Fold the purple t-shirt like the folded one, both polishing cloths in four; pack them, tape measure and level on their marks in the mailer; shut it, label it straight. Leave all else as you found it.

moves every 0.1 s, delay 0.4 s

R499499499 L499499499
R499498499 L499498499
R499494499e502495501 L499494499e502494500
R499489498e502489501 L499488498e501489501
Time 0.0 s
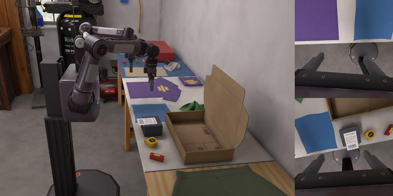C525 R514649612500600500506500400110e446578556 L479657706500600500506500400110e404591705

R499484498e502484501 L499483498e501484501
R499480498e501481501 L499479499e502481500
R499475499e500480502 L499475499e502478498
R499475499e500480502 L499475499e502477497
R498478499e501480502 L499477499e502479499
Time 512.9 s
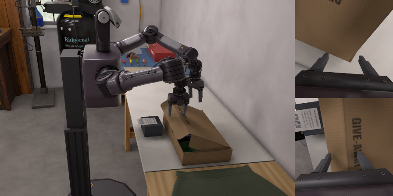C525 R551676577500600507598499518071e530584504 L589675621514599495457511589084e514586653

R498500500 Le505523492
L498499502e503518498
Le502516498
Le502518495
hold
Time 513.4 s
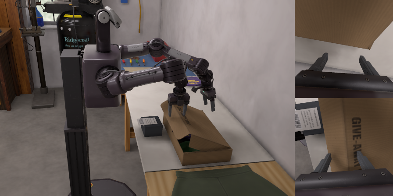C525 R551676576500600507598499518071e530584504 L606682615525597502474504596087e519598639

Le502514494
Le502516494
L496501502e501513493
Re501504502 Le501511493
Re501503502 Le500511493
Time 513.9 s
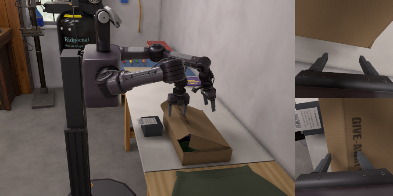C525 R551676576500600507598499517071e530584504 L607682615525597503474504596087e520607639

hold
Re501501503 Le500509495
hold
Le499510497
Le499510497
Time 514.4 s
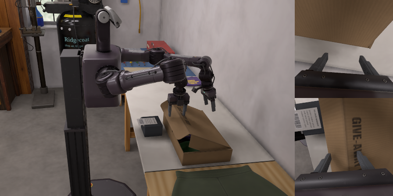C525 R551676576500600507598499517071e530584504 L607683615525597503474504596087e520612639

Le499510497
Re500498503 L497499500e499510497
Le499510499
Le498512498
Le498512497
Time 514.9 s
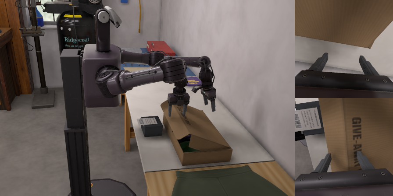C525 R551676576500600507598499517071e530584504 L607683615525597503474504596087e520618639

L502504499501502499503e499510496
L510510497505507496500
L513515496506508495500
L510518496
L506521497
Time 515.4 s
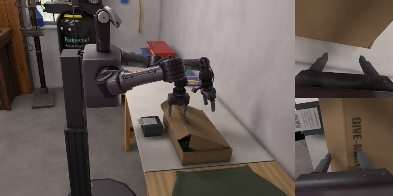C525 R551676576500600507598499517071e530583504 L607683615525597503474504597087e519625640

L504522497
L503523497e499506489
L502521498e498509491
L500519499e498508492
L500514499e499505493
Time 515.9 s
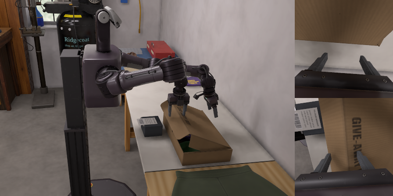C525 R551676576500600507598499518071e530583504 L613693613530595506482500598090e519627634

L497509499e499504496
L495504499e498507501
L494501500e498507503
L493501501e498506503
hold
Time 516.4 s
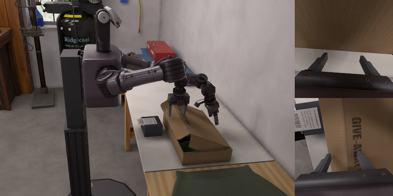C525 R551676576500600507598499517071e530583504 L615704612530595506482500598090e517631632

L495499500
hold
hold
hold
hold
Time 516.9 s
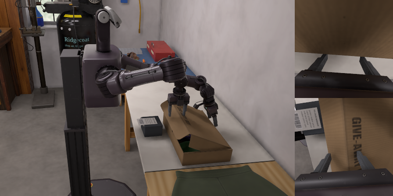C525 R551676576500600507598499517071e530583504 L614705611531595506482500598090e516635634

hold
L496498501
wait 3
R499501500500500496500
R499502501501500493497 L497498501
R499502501502500493500
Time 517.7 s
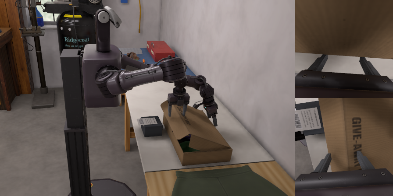C525 R551676576500600507598499517071e530583504 L613705611531595506482500598090e516636634

R500501501502500493500
R500502501502500491500 L497499501
R500503501503500489500
R500503500503500489496
R500502500502500489494
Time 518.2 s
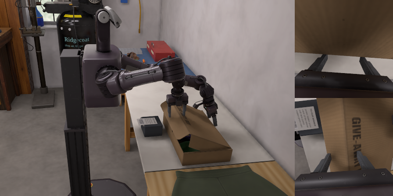C525 R551677577509599509598489517071e530583502 L613705611531595506482500598090e516636634

R501503501502500489500
R502503501503500488497
R502503501503500488500
R502502501502500488500e502500505
R501503501502500489500
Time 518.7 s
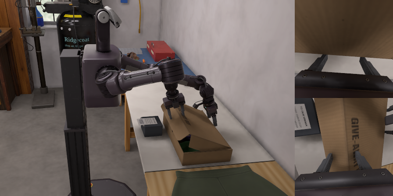C525 R552679577530595512593469517062e529584501 L613705612531595506482500598090e516636635

R501503501503500489495
R501503501503500490500
R502502501502500490497
R502502501502500489500
R502502502502500489497
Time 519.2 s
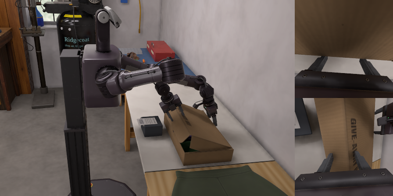C525 R553680577549585516584448515055e530585503 L613705612531595506482500598090e516636634

R502502502502500489500e505504515
R502502501502500489496 L497499500500501500500
R503502501502500489500
R503502501502500490500
R502501501502500493500
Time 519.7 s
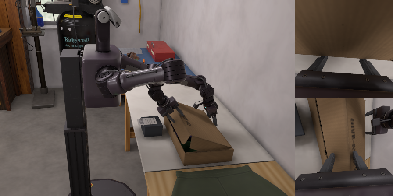C525 R554682577565573519573432513050e533587509 L613705612531595506482500598090e516636634

hold
hold
R502500501500500497500
R503501500501500495500
R504502500501500494500
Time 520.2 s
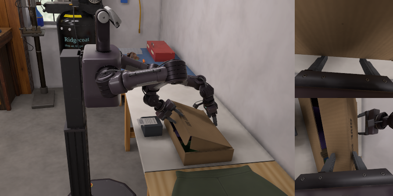C525 R555682577576562521561421511047e535590515 L613705612531595506482500598090e516636634

R503503501501500494500
R501505501501500496500
R499507501500500497497e503511510
R499508500500500496500e503513512
R498509501501500497500e504517507
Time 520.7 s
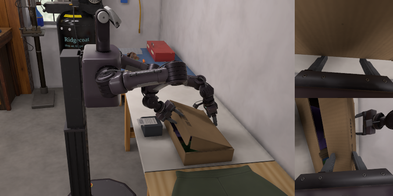C525 R556683577580556522556417510047e536594518 L613705612531595506482500598090e516636634

R497508502501500497500e504529493
R497508501501501497500e502540482
R497508500501500497500e500535478
R497507499500500497500e498525484 Le501499498
R498504499e497512493
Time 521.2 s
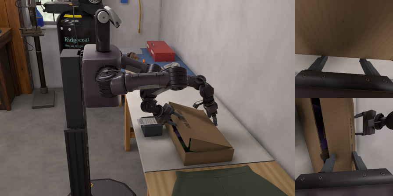C525 R556687577583551523551414510047e538605519 L613705612531595506482500598090e516636634

R499500500500501499500e499499501
Re500495504
R498499501
hold
hold
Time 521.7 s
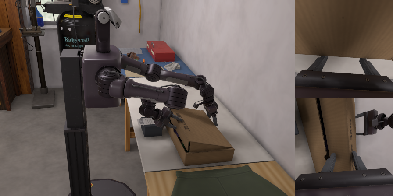C525 R555690577584548524547412509045e537618511 L613705612531595506482500598089e516636635

R496501503500499503496
R497503500498499507500
R499503498496500508500e495434532
R499504498496501509500
R498505498496501512500e493469494
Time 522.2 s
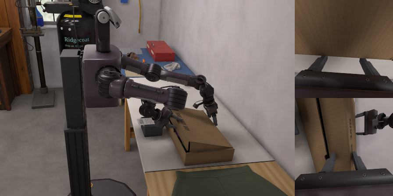C525 R555691577584549524548413509045e538613514 L613705612531595506482500598089e516635635

R496506498496500515500e494479478
R495506500496500517500e495490468
R494507500496500518505e496500467
R494507500496500517500e498509471
R494507500496500517507e499512477
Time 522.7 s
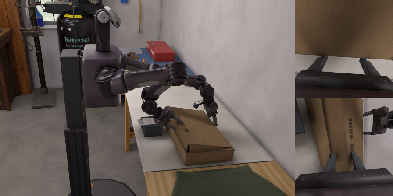C525 R554693576573565521564424513042e536591518 L613705612531595506482500598090e516635634

R495507499496500516500
R495506499496500515506
R496505500497500514500
R497504500498500512500
hold
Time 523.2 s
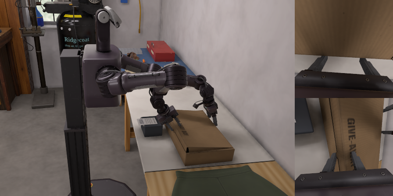C525 R551697576548586516585449516049e534593505 L613705612531595506482500598089e516635635

R499501500499500502500
hold
hold
hold
R498501500499500502500
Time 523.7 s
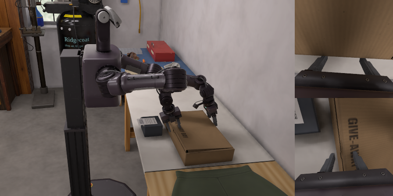C525 R550699575531594514593467518050e533594503 L613705612531595506482500598090e516635634

R498503500499500505500
R498504500499500506500
R499504500499500505500
R499504500499500503500
R499503500499500502500
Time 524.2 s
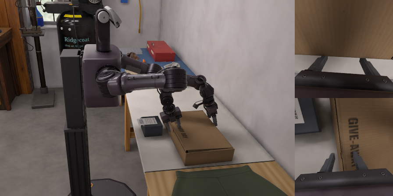C525 R550699575527596513594471518050e533594503 L613705612531595506482500598090e516635634

R499503500
R499503500
hold
hold
R499501500
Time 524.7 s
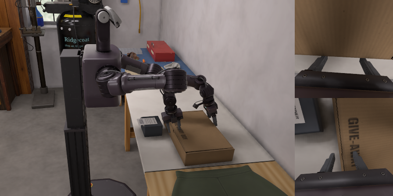C525 R550701575521597512596477519050e534595504 L613705612531595506482500598090e516635634

R499502500
R499502500
R499502500
hold
hold
hold
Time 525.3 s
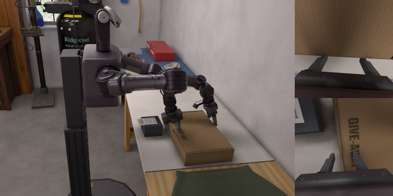C525 R550702575521597512595477519050e534596504 L613705612531595506482500598090e516635634

R499499500 L497496501
R499497500 L497492501
R499493501 L498486501
R498489501 L498482501500500500495
R496486500 L497478500
R495483499e496488499 L496475500
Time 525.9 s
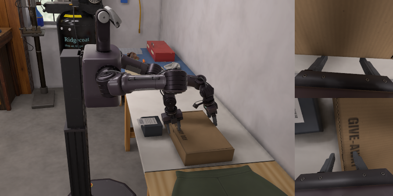C525 R550702575521597511596477519050e534596504 L613704612530595506483500598090e516635635

R495479499e495486498 L495471500
R494477500 L494470500500500500495
R494480500 L495475500
R495486499 L496483500500500500495
R498493500 L497491500
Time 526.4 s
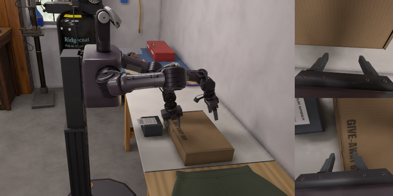C525 R548694575521597512596477519050e532590502 L613691612531595506483500598085e517632636

L497497500500500500495
hold
L498500501500500500495
hold
L497499500500500500495
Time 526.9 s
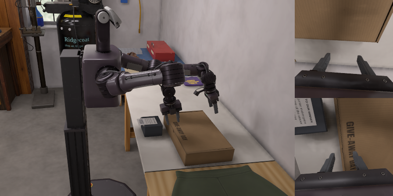C525 R547688575521597512596477519050e530587501 L612683611531595506483500598070e518629636

hold
L497499500499500500495
R500499500
R501498501 L498499501500500500496
hold
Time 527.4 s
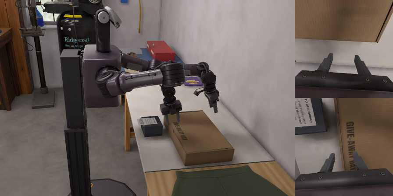C525 R547688575521597512596477519050e530587501 L612684611531595506482499598060e518629636

hold
hold
B496502500
B486504500
B474507501
B462510501
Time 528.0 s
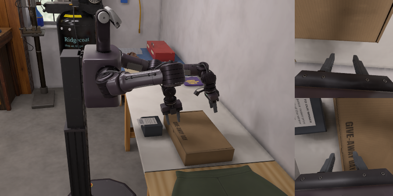C525 R548687575521597512596477519050e530587501 L612684611530595506482500598051e518629636

B453512501
B445514501
L496499500 B441515502
L497500500 B440515502
B441515501
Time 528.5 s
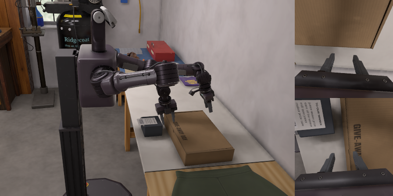C525 R534687576521597512596477519050e514587502 L599684613530595506482500598051e501630638

B445515501
B451513501
L500500501 B459511501
B469508501
B481505500
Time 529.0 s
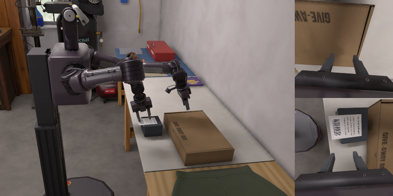C525 R500687580521597512595477519050e481587506 L564684617530595506482500598051e468629641

B492502500
hold
hold
hold
hold
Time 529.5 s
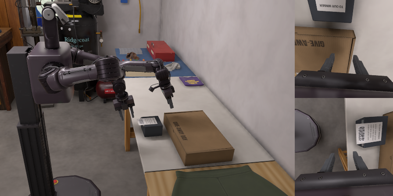C525 R482687582521597512595477520050e466587508 L546683619531595506482500598051e452629642

hold
hold
hold
hold
hold
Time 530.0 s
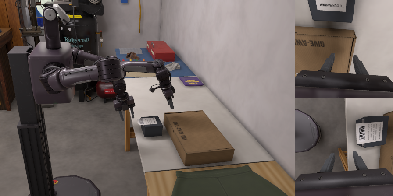C525 R482687582521597512595477520050e466587507 L547684619530595506482500598051e452629643

R500500502502500493497
R502501504503500486495
R502503507504500484500
R502505510504500483500
R503506511504500483500
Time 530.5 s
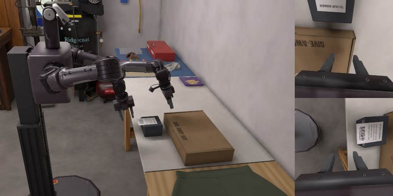C525 R483687582522597512595476520050e466587507 L547684619530595506481500598051e452629643

R503507512504500484494e507507526
R502507512504500484500
R502507511504500484497
R503507510504500483500
R503507508504500483500
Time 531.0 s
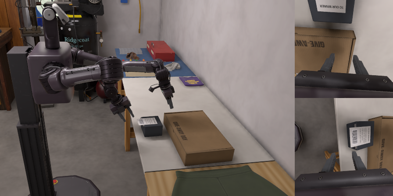C525 R485690586551584518583447517039e469590517 L546684619530595506481500598051e452629643

R503506507504499485500
R503505506504499486495
R502506505504499487500e502538510
R501507505504499487500e501549497
R502506504504499487500e497549488
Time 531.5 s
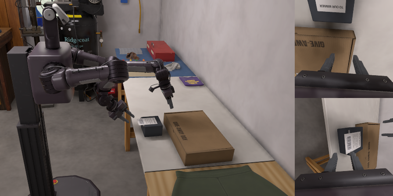C525 R487695591574564522562423513036e473601534 L546684619530595506482500598051e452629643

R502506503504499487496e495536493
R502505503504499486500e496520502
R502503504504499486497e497508511
R502502505504499487500e498503516
R503501505504499488500e499499519
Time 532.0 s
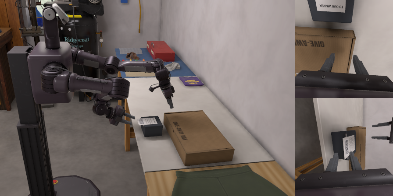C525 R490699594586542527541409509027e473626531 L546684619530595506482500598051e452629643

R505501503502499492500e499496517
R507500503e500493515
R509501504e500490515
R510502504
R509501504
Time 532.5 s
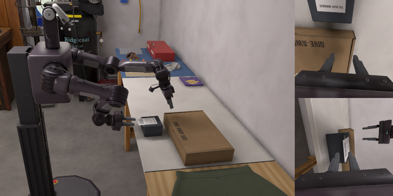C525 R493701596593518530518402504024e472630537 L546684619530595506481500598051e452629643

R509500503
R506500502
R504500501
hold
R499499500
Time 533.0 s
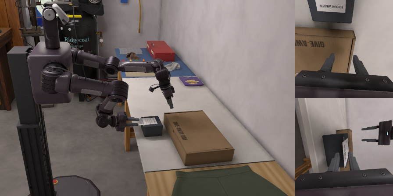C525 R499702597594517531517401504024e472625544 L546684619530595506482500598051e452629643

hold
hold
hold
hold
R498499499
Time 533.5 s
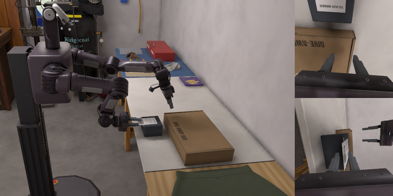C525 R501702598594517531517402504024e472624545 L546684619530595506482500598051e452629643

hold
hold
hold
R498499500501500500488
R498498500501500500476
R498498500500500500500
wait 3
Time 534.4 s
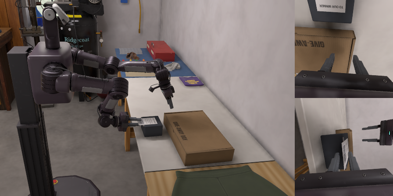C525 R500702598594517531517402503024e472624545 L546684619530595506482500598051e452629643

hold
hold
hold
hold
hold
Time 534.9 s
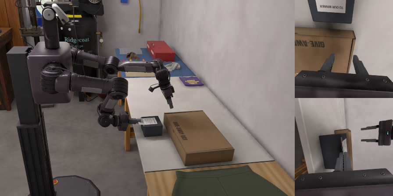C525 R501701598594516531516401503000e472624544 L546684619530595506481500598051e452629643

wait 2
R499501499
R499500500
R499499500
R499497500
R499496500
R498496500
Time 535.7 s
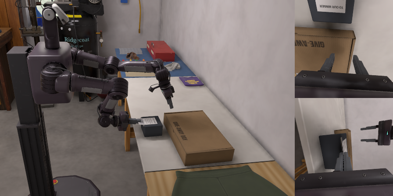C525 R501701598594516531516401503000e472624544 L546684619530595506482500598051e452629643

R498497500
hold
hold
hold
R499498500
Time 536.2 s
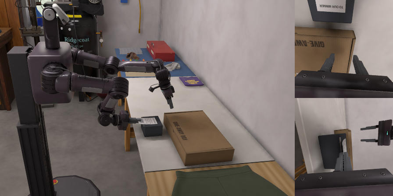C525 R501700598594517531517402504000e472623543 L546684619530595506482500598051e452629643

R499497500
R499495500
R499494500
R499493500
R499492500
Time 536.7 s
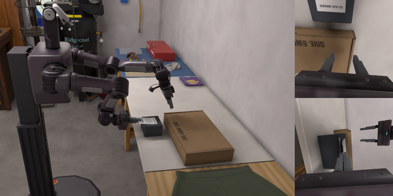C525 R501699598594517531517402504000e472622543 L546684619530595506482500598051e452629643

R499492500
R500493500
R500493500
R500492500
R500492501
